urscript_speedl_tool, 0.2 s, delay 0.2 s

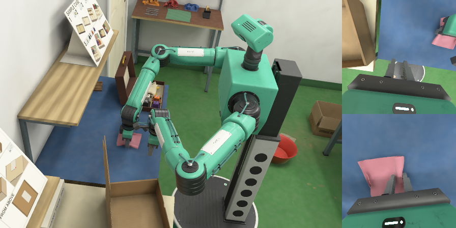R -76 1213 1290, 0 100 5, -7 5 -100, 21. L 41 1077 1108, -10 99 1, 5 0 100, 22. Base. Camera 2007, 8 61 79, 99 -13 0

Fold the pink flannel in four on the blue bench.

speedl(in_tool([0.002, -0.013, 0.000, 0.00, 0.00, 0.00]), a=5) # right
rq_move(218) # right
speedl(in_tool([0.000, 0.000, 0.000, 0.00, 0.00, 0.00]), a=5) # left
rq_move(204) # left
set_base([0.000, 0.000, 0.00])
